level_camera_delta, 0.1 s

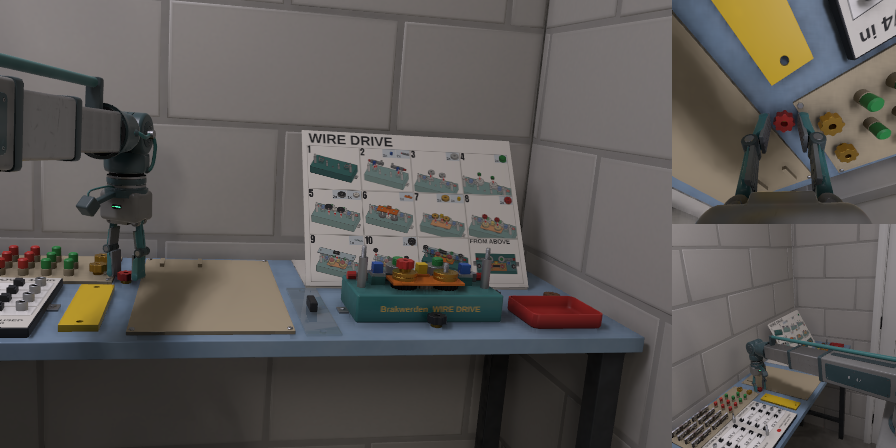R -334 313 1126, 0 100 0, -94 0 33, 35. Base. Camera 331, 1 19 98, 100 -6 0

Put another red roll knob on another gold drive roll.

R500501500500500500483
